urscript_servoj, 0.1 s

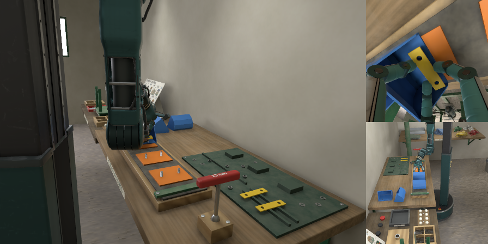R joints -86 -2 115 -22 -68 -134, 130 394 922, -9 29 -95, -71 -69 -14, 36, tips 0 -29 152, 18 11 153, -24 14 152. Torso joints 768. Base. Camera 107 -558 1242, 20 95 -26, 98 -19 4
servoj([-1.4979, -0.0337, 2.0146, -0.3761, -1.1800, -2.3316])
rq_move(194)
set_thumb([0.000, -0.029, 0.152])
set_index([0.018, 0.011, 0.153])
set_middle([-0.024, 0.014, 0.152])
set_torso([0.768])
set_base([0.000, 0.000, 0.0000])

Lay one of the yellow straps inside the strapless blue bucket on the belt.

servoj([-1.5060, -0.0280, 1.9826, -0.3863, -1.1564, -2.3115])
rq_move(219)
set_thumb([0.000, -0.028, 0.152])
set_index([0.015, 0.008, 0.151])
set_middle([-0.021, 0.012, 0.151])
set_base([0.000, 0.000, 0.0001])
